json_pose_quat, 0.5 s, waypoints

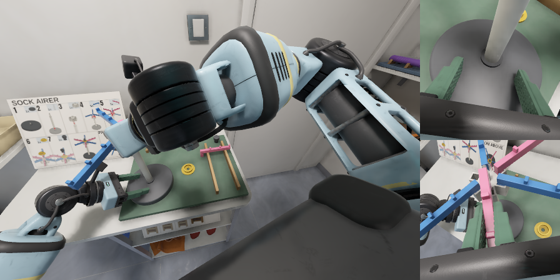R 460 11 323, 72 34 -61, 43 -91 0, 11. L 529 78 60, 24 -78 -58, -96 -29 0, 70. Base. Head -26 43. Camera 176 -36 526, 66 -32 -68, -43 -90 0
{"right": {"position": [0.460, 0.011, 0.323], "rotation": [0.096, -0.874, -0.196, -0.434], "gripper": 0.011}, "left": {"position": [0.529, 0.078, 0.060], "rotation": [0.275, 0.713, -0.529, 0.370], "gripper": 0.070}, "base": [0.000, 0.000, 0.000], "head": [-0.446, 0.746]}

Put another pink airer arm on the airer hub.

{"right": {"position": [0.461, 0.008, 0.318], "rotation": [0.100, -0.879, -0.196, -0.423], "gripper": 0.000}}
